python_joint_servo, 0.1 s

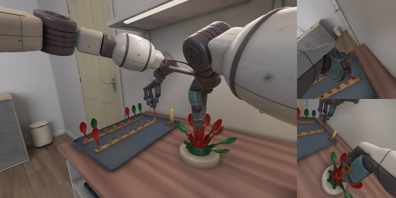R joints 96 26 -66 101 46 -80 44, 784 52 133, 0 0 -100, 93 38 1, 17, tips 22 39 153, 34 75 155, 9 78 154. L joints 128 28 -120 55 79 -91 119, 937 390 109, 0 0 -100, 4 -100 0, 0, tips 22 -50 152, 33 -63 154, 9 -63 154. Torso joints 415. Base. Camera 348 -147 323, 70 68 -23, 68 -73 -7
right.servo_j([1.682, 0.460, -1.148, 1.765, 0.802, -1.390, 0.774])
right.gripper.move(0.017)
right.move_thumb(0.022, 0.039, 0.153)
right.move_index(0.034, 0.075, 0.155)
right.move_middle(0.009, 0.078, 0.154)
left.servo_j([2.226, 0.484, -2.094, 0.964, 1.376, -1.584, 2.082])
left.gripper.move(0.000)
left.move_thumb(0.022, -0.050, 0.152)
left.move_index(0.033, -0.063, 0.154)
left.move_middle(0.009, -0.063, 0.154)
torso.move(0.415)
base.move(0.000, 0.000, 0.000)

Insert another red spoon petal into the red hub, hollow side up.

right.servo_j([1.680, 0.460, -1.150, 1.764, 0.802, -1.390, 0.774])
right.gripper.move(0.002)
right.move_thumb(0.023, 0.053, 0.149)
right.move_index(0.033, 0.069, 0.153)
right.move_middle(0.008, 0.071, 0.152)
left.servo_j([2.278, 0.516, -2.083, 1.037, 1.417, -1.607, 2.098])
left.move_thumb(0.025, -0.072, 0.143)
left.move_index(0.031, -0.052, 0.150)
left.move_middle(0.007, -0.052, 0.147)
